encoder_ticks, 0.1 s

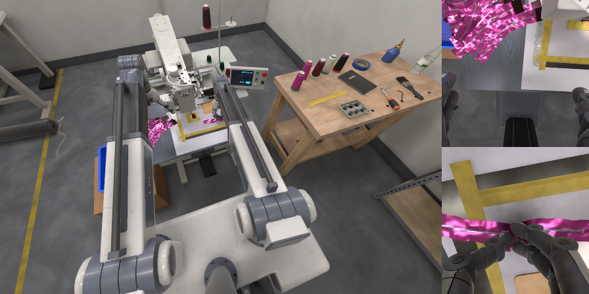R joints 7 81 196 1 -81 -90, 654 -241 826, 0 1 -100, 13 99 1, 0, tips 0 -10 146, 12 4 147, -12 3 146. L joints -9 100 151 0 -99 99, 607 81 1017, 0 0 -100, 0 -100 0, 126, tips 0 75 145, 12 -74 147, -12 -74 147. Torso joints 658. Camera 25 -23 1612, 48 -17 -86, -33 -94 0
2128,2970,196,2056,1123,1028,0,0,-10,146,12,4,147,-12,3,146,1944,3180,151,2046,917,3176,126,0,75,145,12,-74,147,-12,-74,147,658

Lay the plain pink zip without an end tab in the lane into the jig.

2126,2990,201,2056,1102,1015,0,0,2,140,12,-5,142,-12,-5,142,1944,3180,151,2046,917,3176,126,0,75,145,12,-74,147,-12,-74,147,658
